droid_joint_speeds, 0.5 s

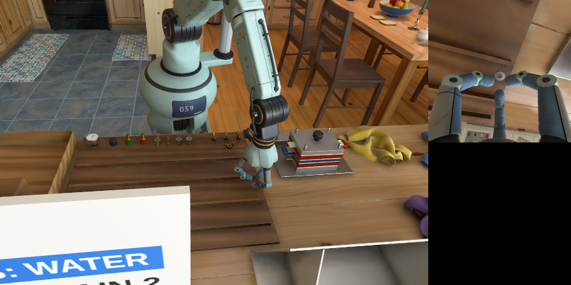R joints -5 43 92 -1 38 -54, 525 51 33, 0 1 -100, 50 86 0, 22, tips 0 -19 133, 17 9 132, -17 9 132. Torso joints 279. Base. Camera 1040 -329 681, -70 32 -63, 38 92 5

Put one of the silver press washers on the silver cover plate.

[0.00, 0.10, -0.02, 0.00, -0.08, 0.00, 0.84, 0.000, 0.000, 0.000, 0.000, 0.000, 0.000, 0.000, 0.000, 0.000, 0.000, 0.000, 0.000, 0.000]
